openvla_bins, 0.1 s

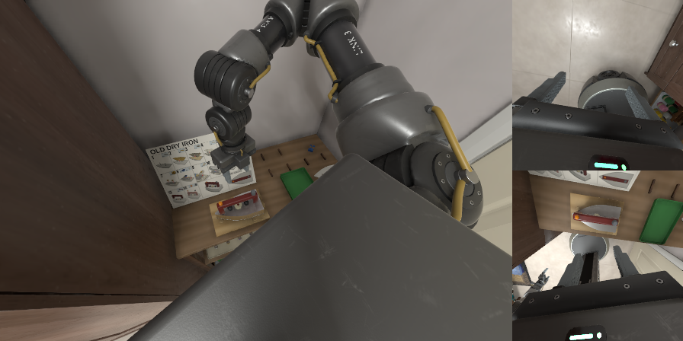R -57 8 546, 0 58 82, 75 -54 38, 56. L -277 961 596, 0 57 82, -32 -78 54, 110. Base. Head -40 55. Camera 1609, 0 -57 -82

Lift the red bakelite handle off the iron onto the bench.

130 131 139 128 148 157 130 128 128 128 128 128 128 255 128 128 128 128 128
